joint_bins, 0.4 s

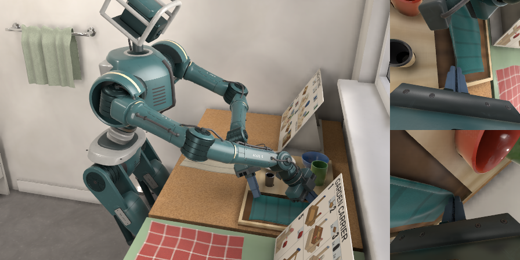R joints 77 16 -104 54 55 -36 90, 710 -105 789, 66 12 -74, 30 86 40, 3. L joints 67 9 -93 86 -140 55 82, 504 -114 791, 46 -40 -79, -22 -91 34, 2. Torso joints 348. Base. Camera 657 -1284 1616, -28 85 -45, 95 31 0

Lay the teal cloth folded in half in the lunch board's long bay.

128 128 129 127 132 127 124 58 128 128 128 128 127 128 128 56 128 128 128 128
